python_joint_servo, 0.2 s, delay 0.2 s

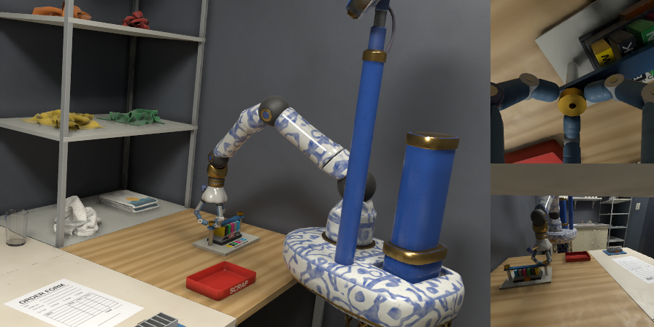R joints -28 52 -20 86 22 46 127, 574 138 90, -1 0 -100, -60 -80 0, 28, tips 0 -22 133, 19 11 132, -20 11 133. Torso joints 524. Base. Camera -920 1199 687, 77 -61 -19, -60 -79 10
arm.servo_j([-0.487, 0.913, -0.345, 1.497, 0.389, 0.806, 2.212])
arm.gripper.move(0.028)
arm.move_thumb(0.000, -0.022, 0.133)
arm.move_index(0.019, 0.011, 0.132)
arm.move_middle(-0.020, 0.011, 0.133)
torso.move(0.524)
base.move(0.000, 0.000, 0.000)

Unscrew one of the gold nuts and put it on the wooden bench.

arm.servo_j([-0.493, 0.913, -0.355, 1.499, 0.401, 0.805, 2.254])
arm.gripper.move(0.025)
arm.move_thumb(0.000, -0.019, 0.133)
arm.move_index(0.017, 0.010, 0.133)
arm.move_middle(-0.017, 0.010, 0.133)
